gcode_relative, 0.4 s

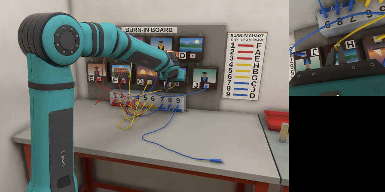R 823 -92 963, 82 11 -56, -14 99 0, 9. Camera -325 -465 1277, 86 41 -30, 43 -90 -1

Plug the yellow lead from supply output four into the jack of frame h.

G91 G1 X10.1 Y1.5 Z-5.8 A0.5 B-0.1 C0.5 S0.0
